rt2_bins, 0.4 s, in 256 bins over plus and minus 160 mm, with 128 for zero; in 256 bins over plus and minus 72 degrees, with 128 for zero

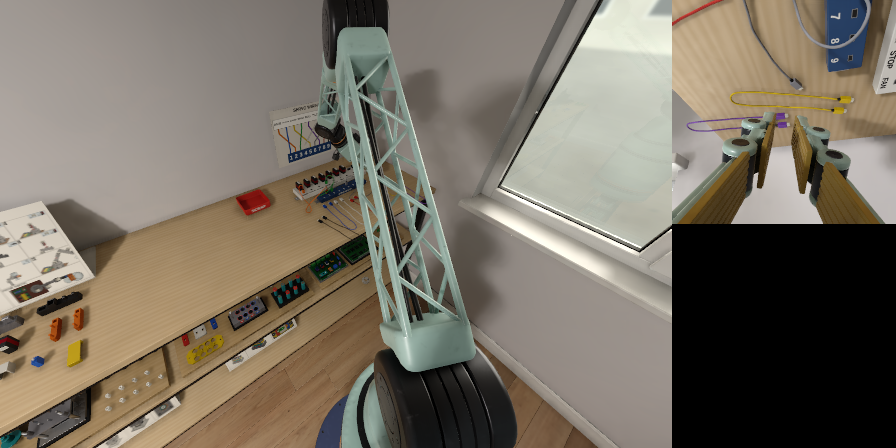R 802 -614 145, -11 -66 -75, 95 -29 12, 20. Base. Camera 47 161 751, 59 -44 -68, -60 -80 0

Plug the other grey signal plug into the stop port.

0 123 116 119 109 140 156 226 128 128 128
